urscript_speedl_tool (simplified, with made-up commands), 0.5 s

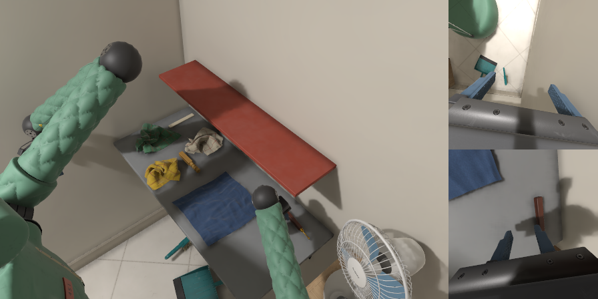R 211 1116 694, 37 92 15, 77 -39 51, 45. L -689 1063 936, 0 100 0, -57 0 82, 110. Base. Camera 1164, 0 72 69, 100 0 0

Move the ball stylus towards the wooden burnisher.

right: speedl(in_tool([0.010, 0.072, 0.055, 0.24, -0.43, -0.15]), a=5)
right: rq_move(162)
left: speedl(in_tool([0.000, 0.002, 0.001, 0.00, 0.00, 0.00]), a=5)
left: rq_move(0)
set_base([0.000, 0.000, 0.000])
